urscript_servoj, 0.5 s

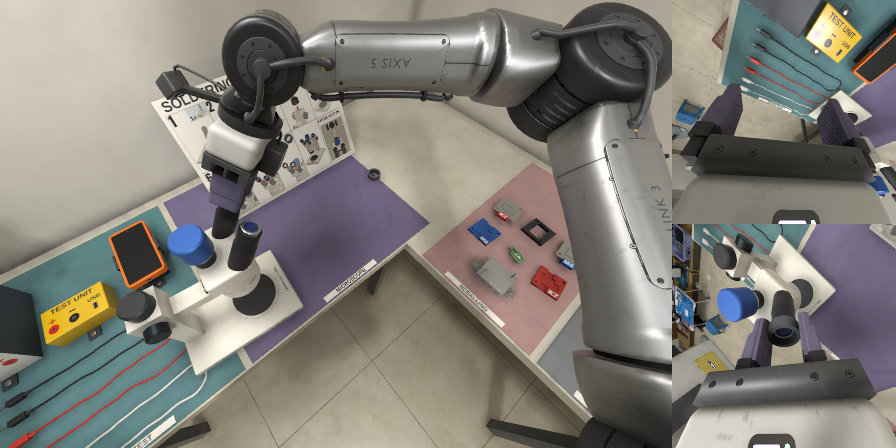R joints 110 27 -95 98 -56 65 13, 491 4 293, -7 50 -86, 80 -49 -35, 35. L joints 104 73 -86 101 97 -106 63, 462 457 253, 0 0 -100, 56 -83 0, 94. Torso joints 223. Base. Camera 224 -30 576, 48 -22 -85, -42 -91 0
servoj([1.9279, 0.4743, -1.6506, 1.7128, -0.9825, 1.1395, 0.2303]) # right
rq_move(161) # right
servoj([1.8108, 1.2807, -1.5047, 1.7695, 1.7003, -1.8480, 1.1058]) # left
rq_move(0) # left
set_torso([0.223])
set_base([0.000, 0.000, 0.0000])

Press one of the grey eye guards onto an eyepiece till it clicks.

servoj([1.9240, 0.4721, -1.6519, 1.7106, -0.9866, 1.1379, 0.2302]) # right
rq_move(255) # right
servoj([1.8135, 1.2810, -1.5035, 1.7680, 1.7012, -1.8524, 1.1043]) # left
set_torso([0.222])
set_base([0.000, 0.000, 0.0005])
